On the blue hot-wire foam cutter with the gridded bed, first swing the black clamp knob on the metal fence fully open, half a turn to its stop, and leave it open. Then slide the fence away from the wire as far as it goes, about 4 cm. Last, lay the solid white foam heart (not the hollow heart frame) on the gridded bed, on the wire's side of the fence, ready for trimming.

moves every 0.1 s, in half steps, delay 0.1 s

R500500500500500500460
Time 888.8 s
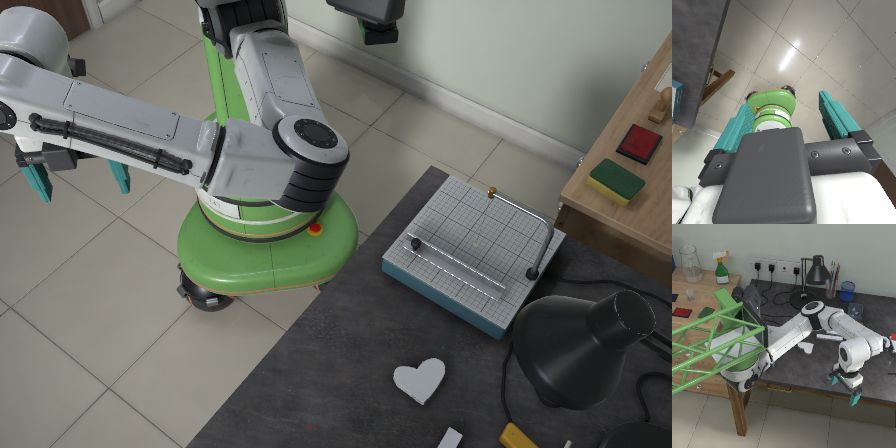C553 R420674394500600500401500484094e495648383

R513506503500500500460e516498506
R532514509500500500460e541488516
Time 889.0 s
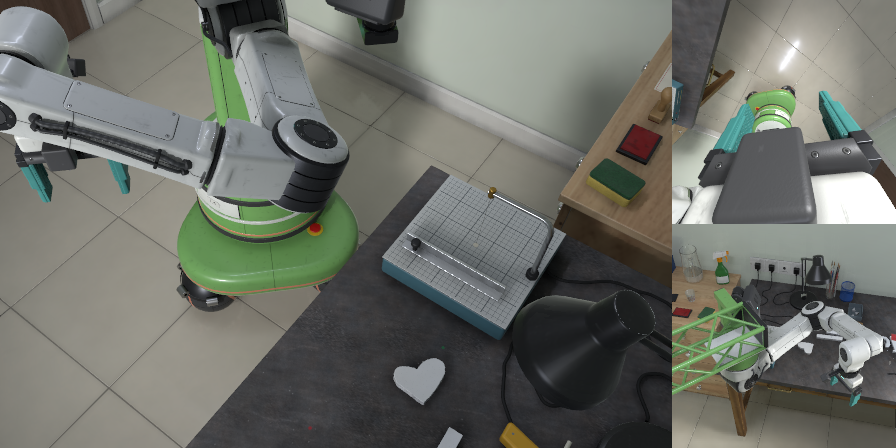C553 R420674394500600500401500485094e495648383

R555524512500504500500e575476532
R575534516500508500500e604468550
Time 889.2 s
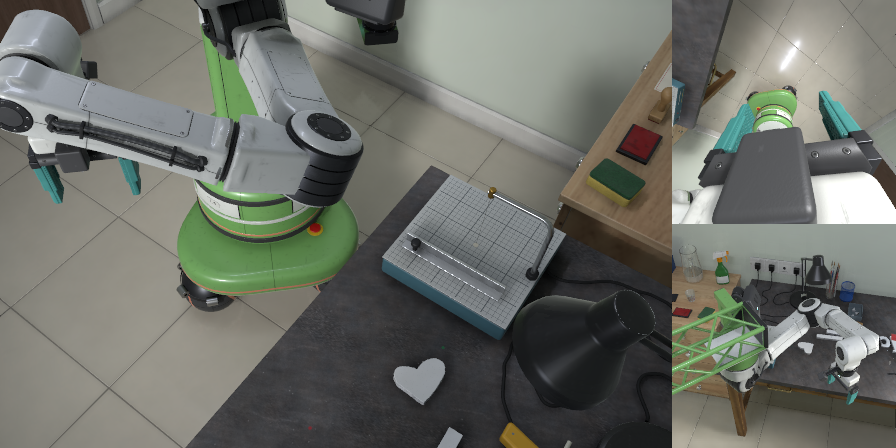C553 R425676395500600500401500485092e500647385

R590542520502510501460e617464569
R593544523500512500460e610486571
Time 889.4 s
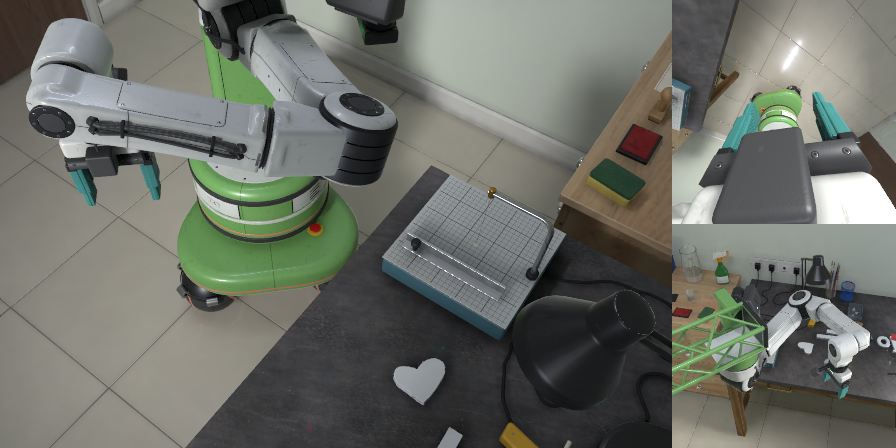C553 R436682397500600500401500489069e517641394

R594544524500512500467e598538564
R594544521503512500500e585580558
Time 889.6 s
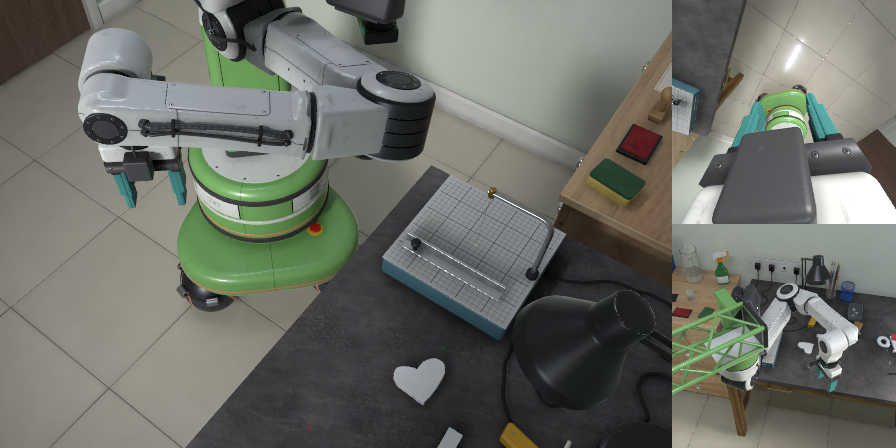C553 R444685399500600499400500493055e523641398

R595542520501514498500
R596542523500514500500e567610572
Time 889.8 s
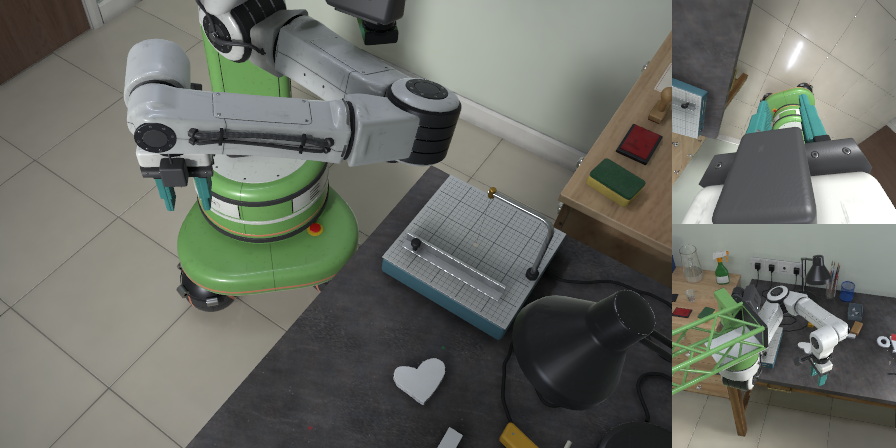C553 R455690401500600500400500498038e532650404

R596542523500514500500
R500500500500502497500
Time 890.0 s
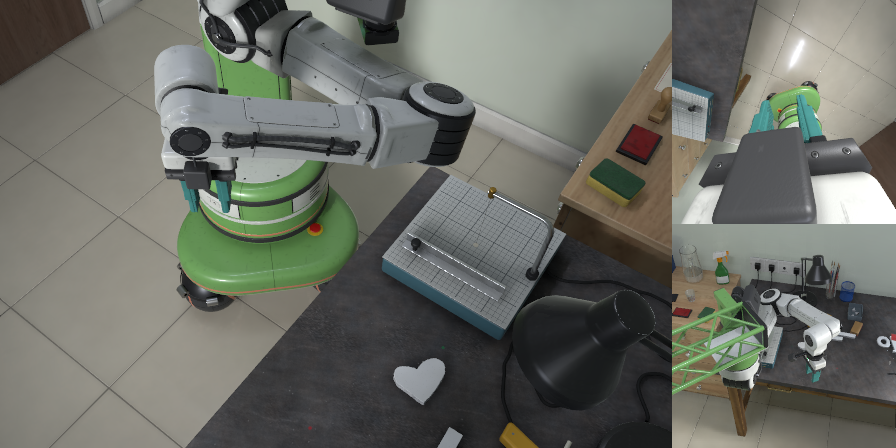C553 R459692402499600500400499501036e539656410

R503502503500502500500
hold
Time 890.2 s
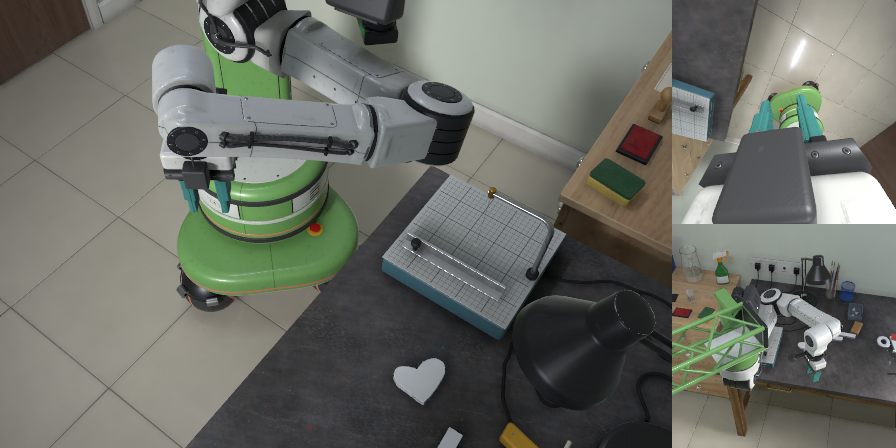C553 R459692403500600500400500502036e538656410

hold
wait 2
Re492522491
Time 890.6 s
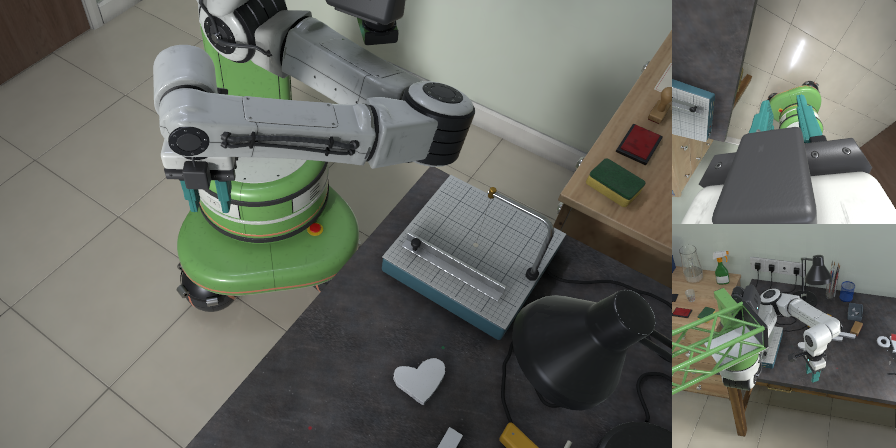C553 R459692403500600500400500502036e539656410

Re484544484
Re483552483
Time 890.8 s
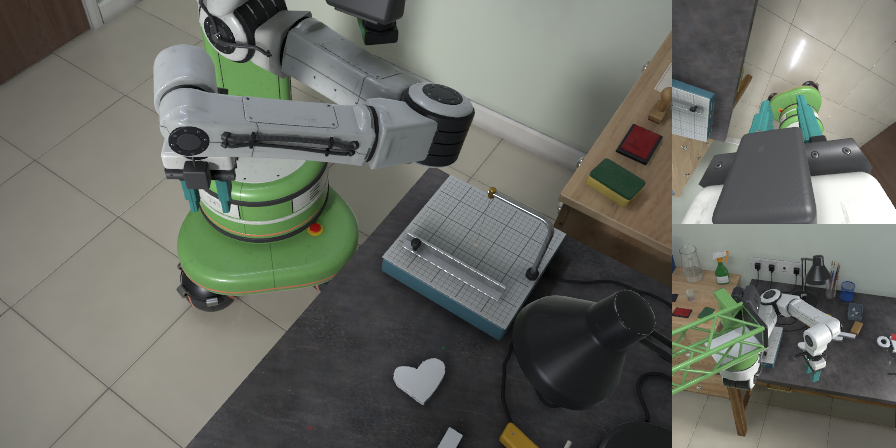C553 R459692403500600500400500502036e538658410

hold
hold
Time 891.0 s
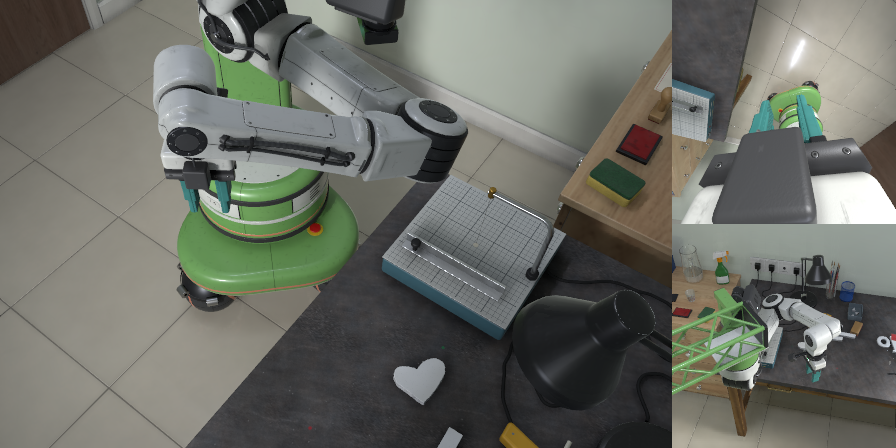C553 R459692403500600500400500502036e536664408

hold
hold
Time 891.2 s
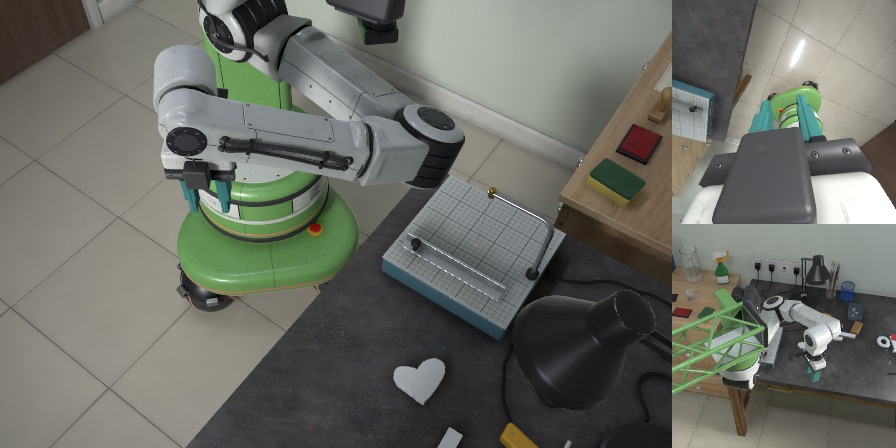C553 R459692403500600500400500502036e536664408

R500500500
hold
Re499500502
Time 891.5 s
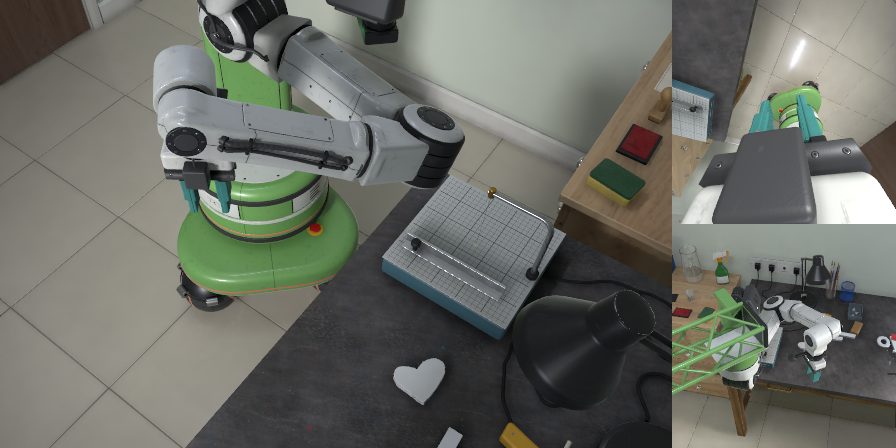C553 R459692403500600500400500502036e536664407

R500500500e502498504
R499502502e502494507
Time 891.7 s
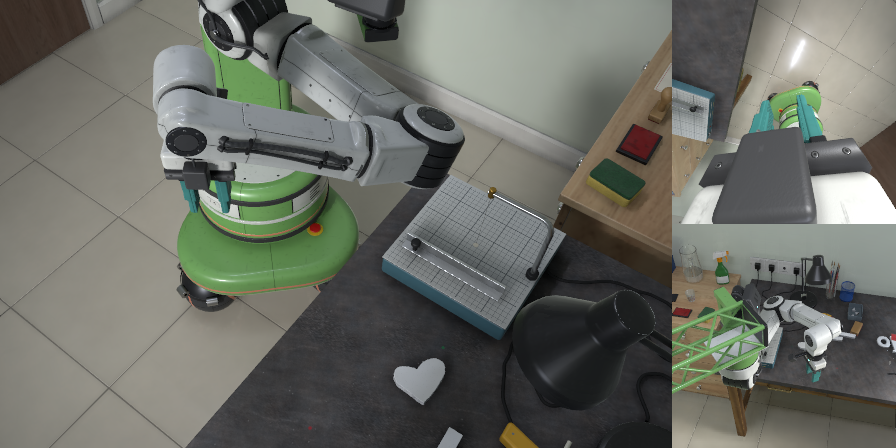C553 R459692402500600500400500502036e536664407

Re502492507
Re504488508
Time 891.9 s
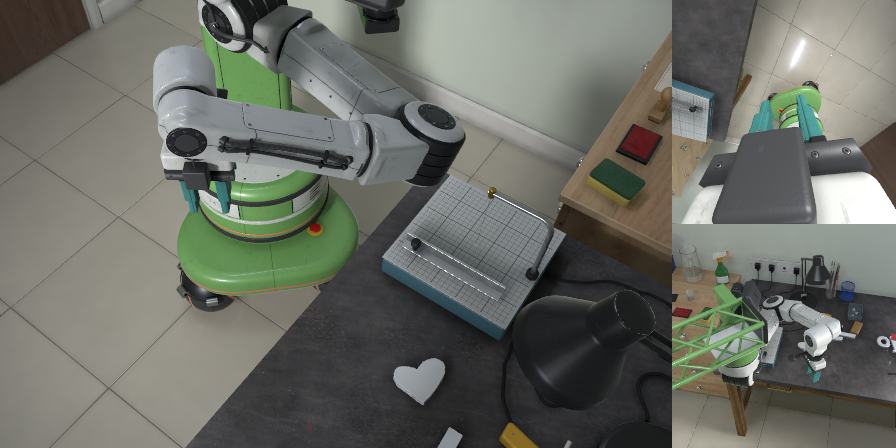C553 R459693403500600500400500502036e536664408

Re505490509
Re504490511
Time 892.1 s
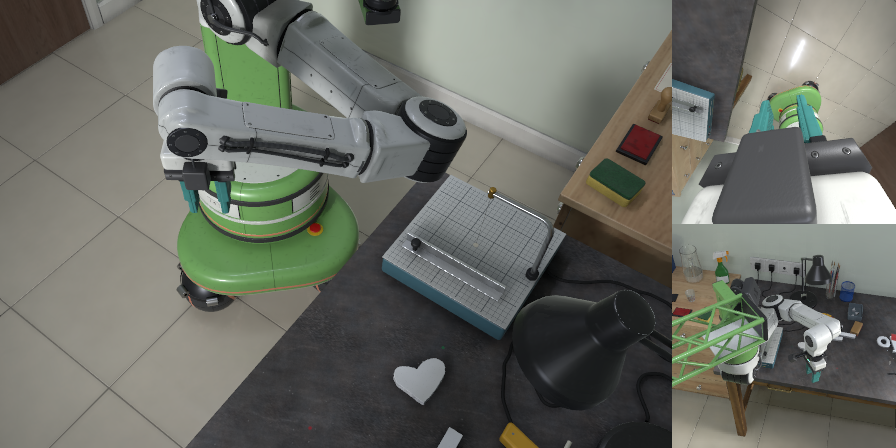C553 R459693403500600500400500501036e536663409

Re502490510
R500498500e502488510
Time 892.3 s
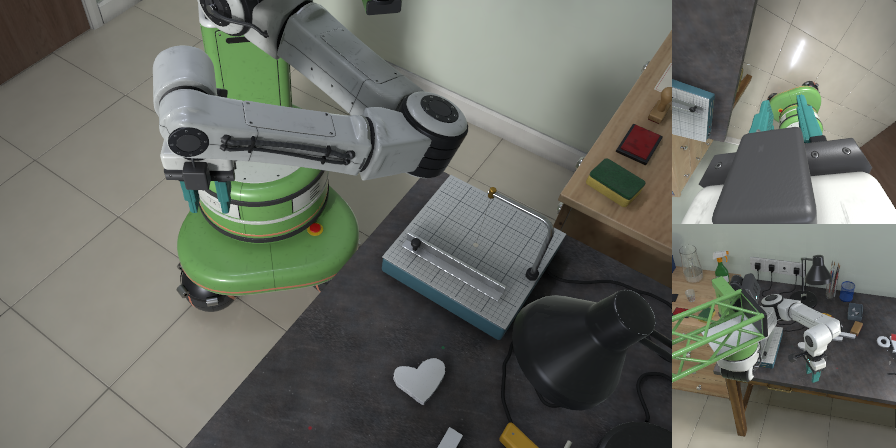C553 R459693403500600500400500502036e537661410

Re504490508
Re502492507
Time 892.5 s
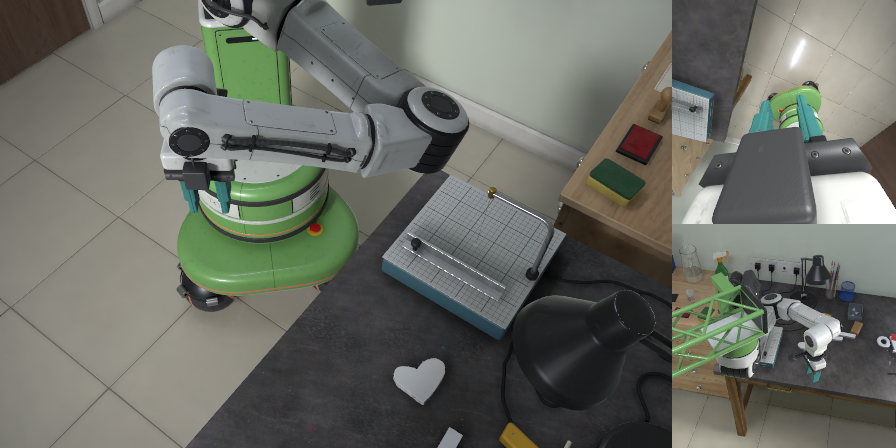C553 R459692403500600500400500502036e537660412

R500498500
hold
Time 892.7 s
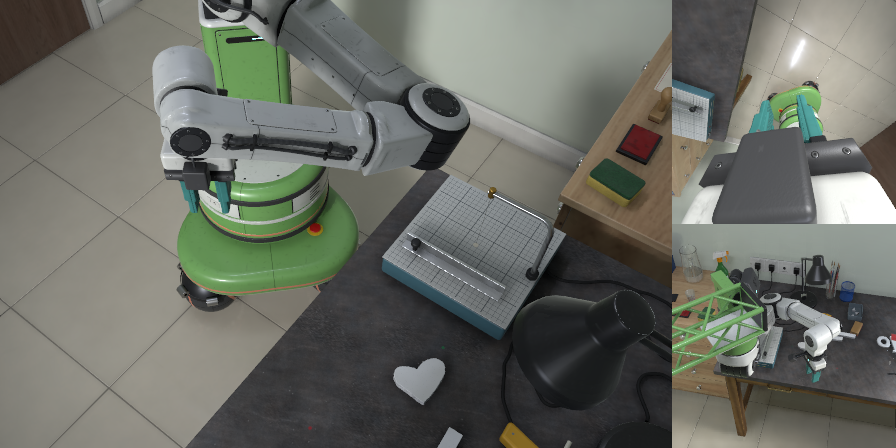C553 R459692403500600500400500502036e537659412

hold
hold
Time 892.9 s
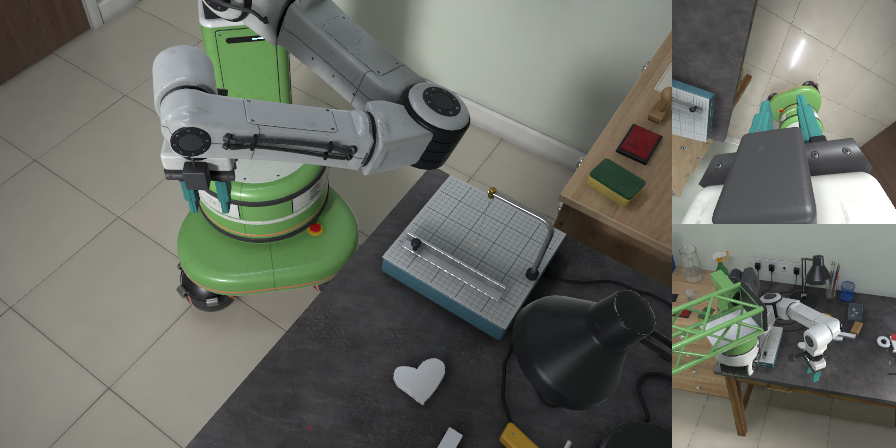C553 R459692403500600500400500502036e537659412

hold
R522508505e522486526
R545518512500502500500e549472557
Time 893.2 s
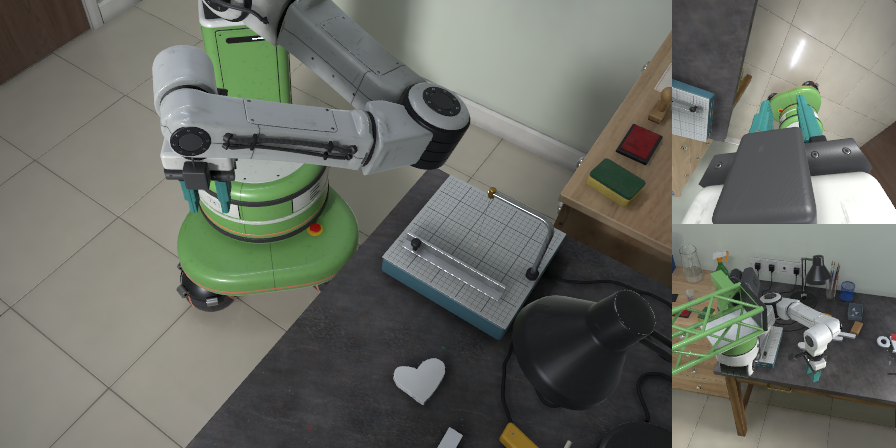C553 R459692403500600500400500502036e537659412

R571526518500506500500e569452589
R587534521500510500500e576456615
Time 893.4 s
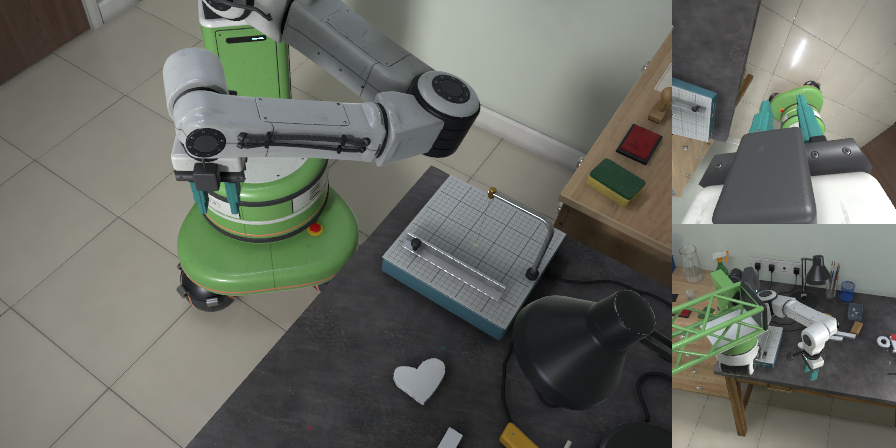C553 R464694404500600500400500502036e543656418

R597538521500512500500e569486633
R599538523500514500500
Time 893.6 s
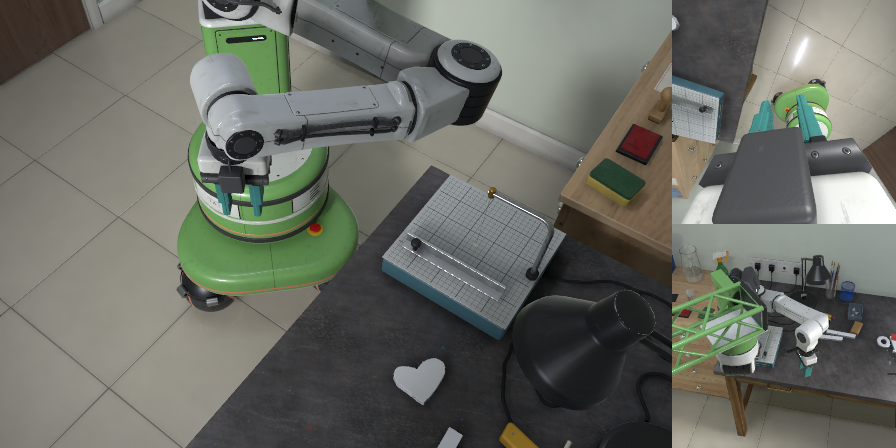C553 R473698406500600500400500506036e551651430

R599538523500514500500e539500640
R600540524500514500500e526490637
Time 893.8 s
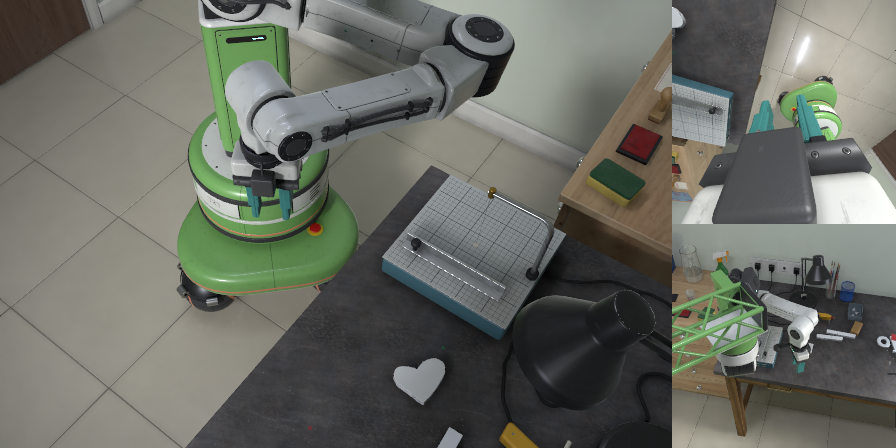C553 R484703408500600500401500511036e557652445

R600540524501514498500e517494629
R601538522501514498500e505502619
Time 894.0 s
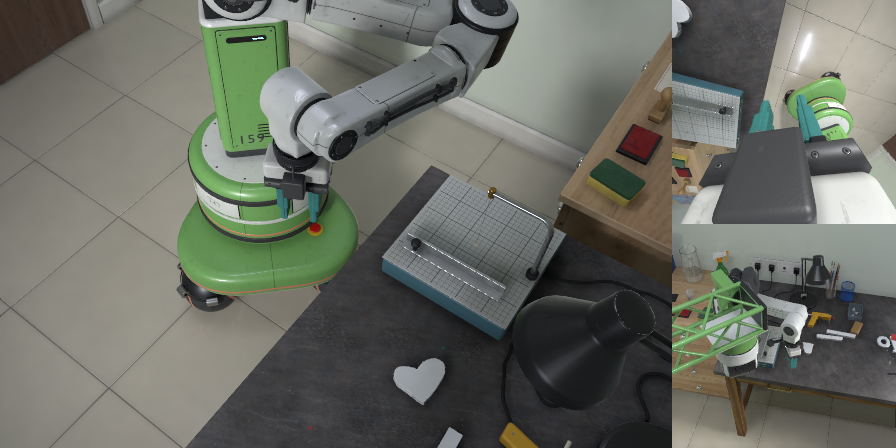C553 R495707410500600500401500516036e561651461

R600538521498514499500e496502611
R599540523498514499500e488514602
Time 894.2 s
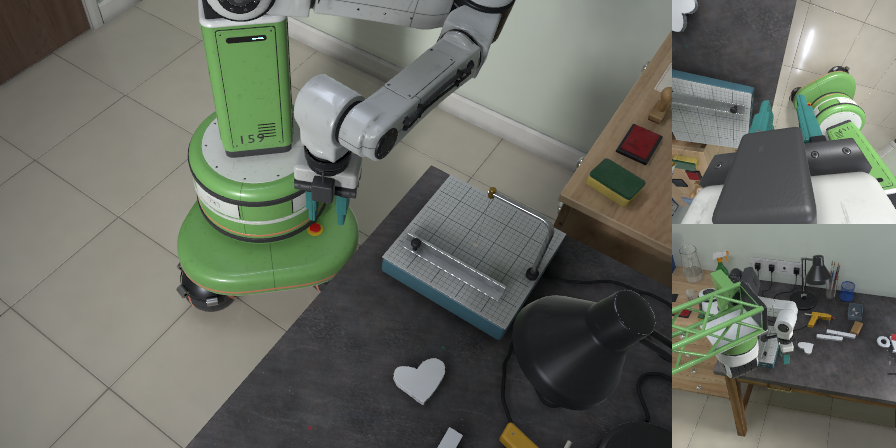C553 R506712413500600500402500521036e561652474

R599540523500514500500e484516588
R599540523500512500500
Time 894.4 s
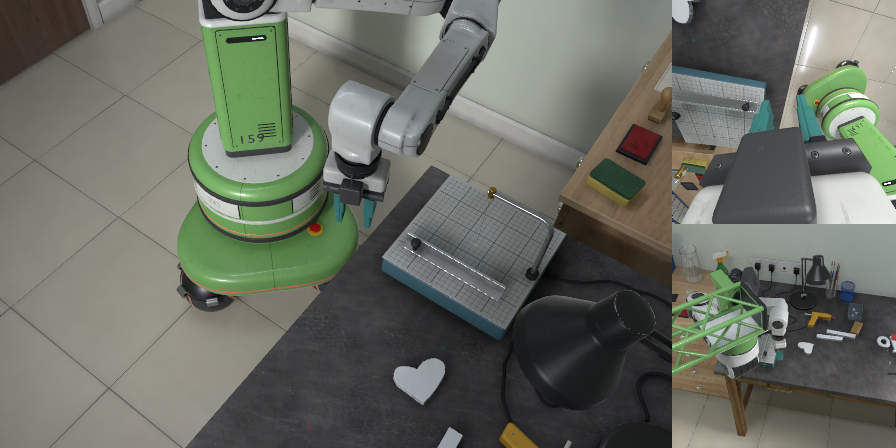C553 R517716415500600500404500526036e560653485

R596544523500512500500
R588546519498510499500
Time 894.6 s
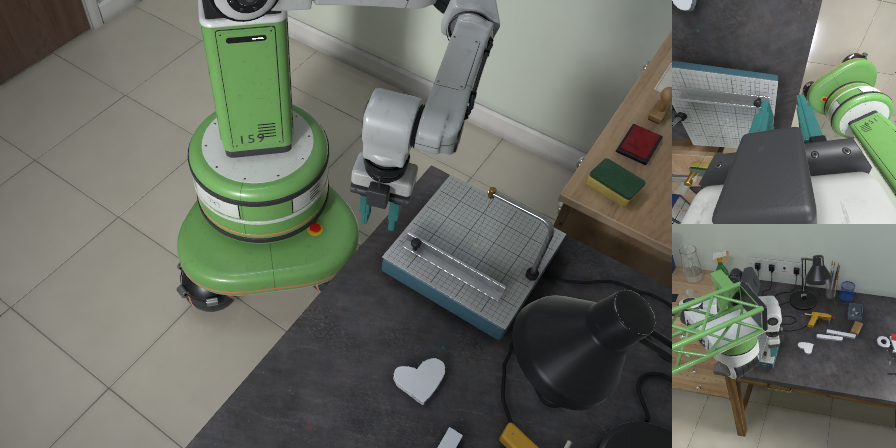C553 R530722418500600500405500532036e557655497

R564548514500506497500
R536544510
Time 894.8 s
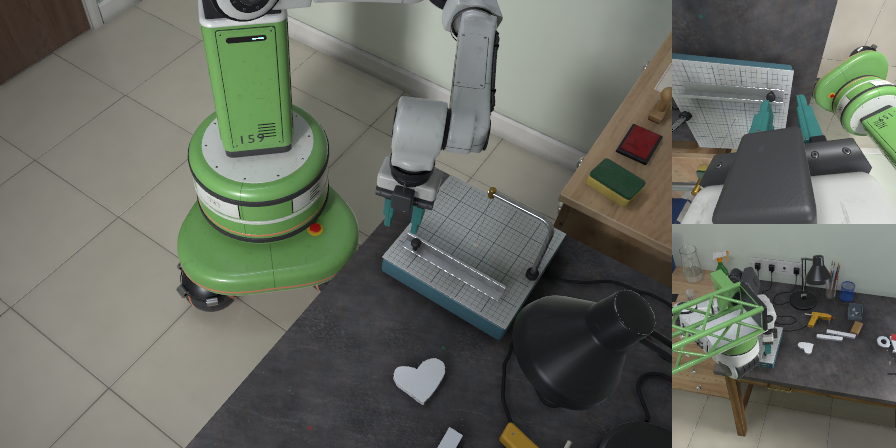C553 R538726420500600500406500535036e556655500

R514532502
R504516501
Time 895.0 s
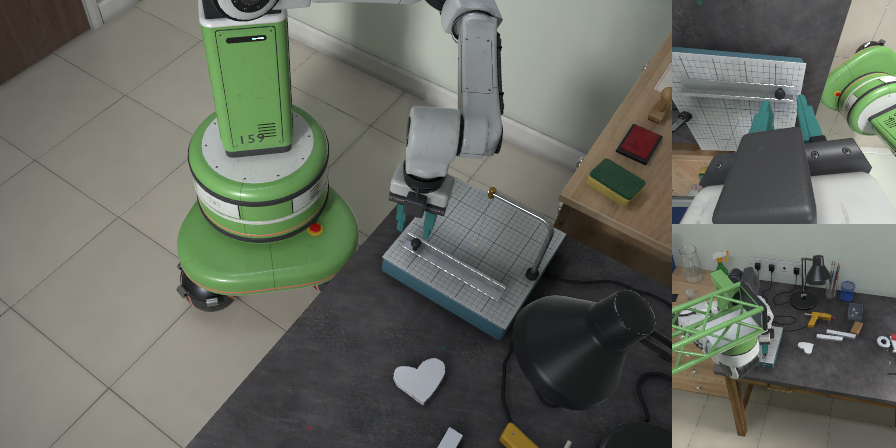C553 R542731421500600500407500536036e556658501

R498506499
R498502499
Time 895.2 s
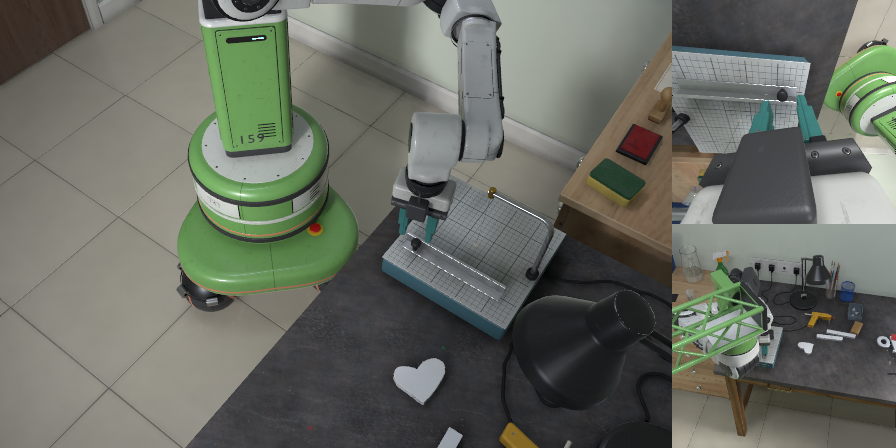C553 R543733421500600500407500535036e555659501

hold
hold
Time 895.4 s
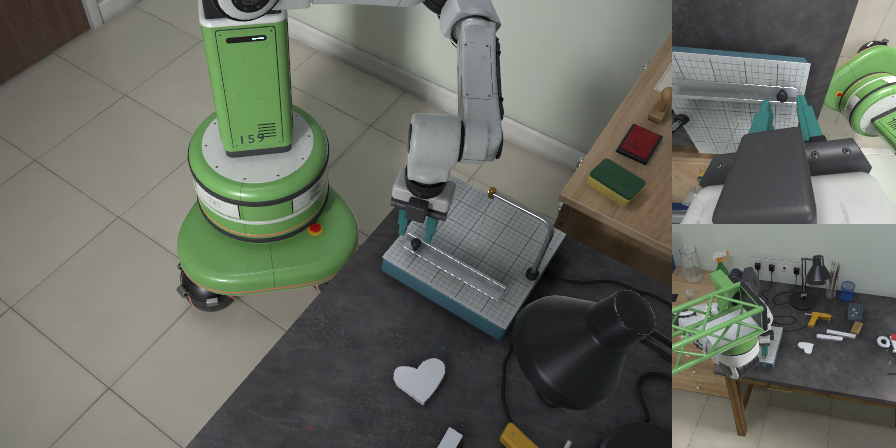C553 R543733421501600500406501535036e555659501

hold
R501516498500502500500
R503532497500506500500
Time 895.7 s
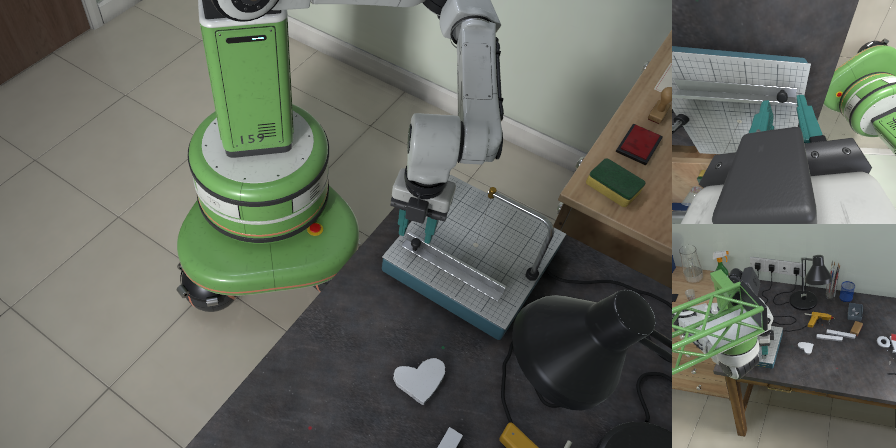C553 R543733421501600500406501535036e555659501

R503532497500506500500
R501522498500504500500
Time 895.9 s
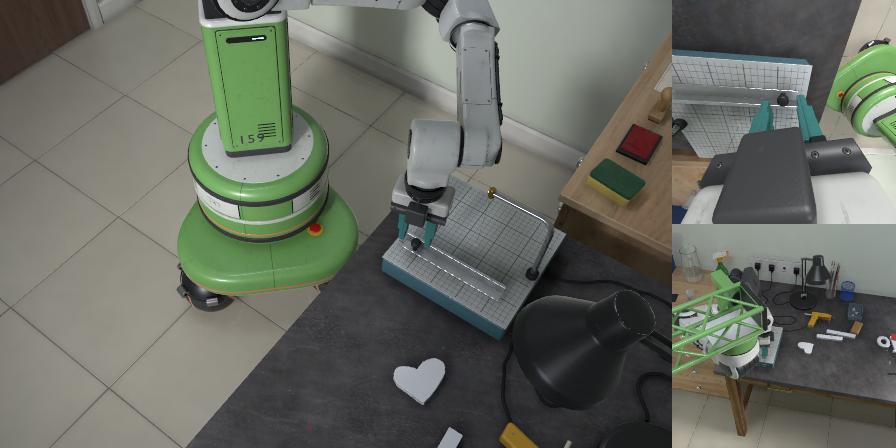C553 R543737420501600500407501537036e555661500

R500512500
hold
